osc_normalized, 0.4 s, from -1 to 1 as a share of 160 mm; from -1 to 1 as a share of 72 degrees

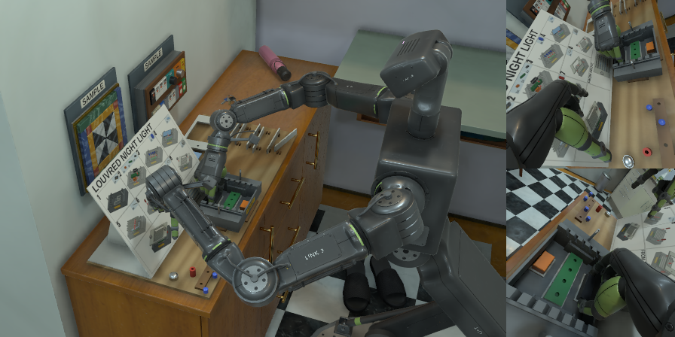R 543 -59 34, -2 1 -100, 6 100 1, 27, tips 15 17 124, 15 74 125, 7 44 63, -10 42 56, -22 41 51. L 570 176 146, 0 0 -100, -46 89 0, 72, tips 15 12 123, 15 -105 124, 6 -43 75, -10 -40 69, -21 -39 63. Base. Camera 60 1225 1181, 22 -76 -61, -96 -29 2

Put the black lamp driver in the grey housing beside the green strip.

[0.000, 0.000, 0.000, 0.000, 0.000, 0.000, 0.36, -0.012, -0.136, 0.019, -0.011, 0.134, 0.025, 0.000, 0.001, -0.004, 0.001, 0.001, -0.001, -0.003, -0.003, 0.000, -0.152, -0.085, -0.142, -0.002, 0.001, 0.117, 0.02, 0.001, -0.098, 0.008, 0.000, 0.122, 0.004, 0.000, 0.000, 0.000, 0.001, -0.003, -0.011, -0.001, -0.004, -0.010, 0.000, 0.000, 0.000]
